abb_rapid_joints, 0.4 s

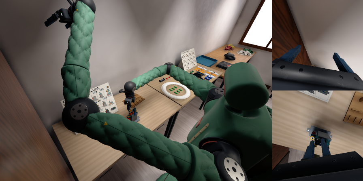R joints 84 44 -87 119 -95 91 -116, 662 -117 184, 0 0 -100, 19 -98 0, 22. L joints 109 18 -67 71 42 -90 37, 1007 77 788, 87 18 -47, 7 -97 -24, 110. Torso joints 746. Base. Camera 297 570 950, 33 -73 -60, -89 -46 6
T_ROB_R: MoveAbsJ [83.8,43.5,-86.9,119.0,-95.3,91.1,-115.7], vmax, fine, tool0;
T_ROB_R: g_MoveTo 22.2;
T_ROB_L: MoveAbsJ [108.7,18.3,-66.7,70.9,42.2,-89.8,37.0], vmax, fine, tool0;
T_ROB_L: g_MoveTo 110.0;
Set_torso [746.3];
Set_base [0.0,0.0,0.0];

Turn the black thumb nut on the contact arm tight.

T_ROB_R: MoveAbsJ [85.0,43.7,-88.2,119.0,-94.5,90.1,-157.6], vmax, fine, tool0;
T_ROB_R: g_MoveTo 6.2;
T_ROB_L: MoveAbsJ [108.8,18.3,-66.7,70.8,42.3,-89.8,37.0], vmax, fine, tool0;
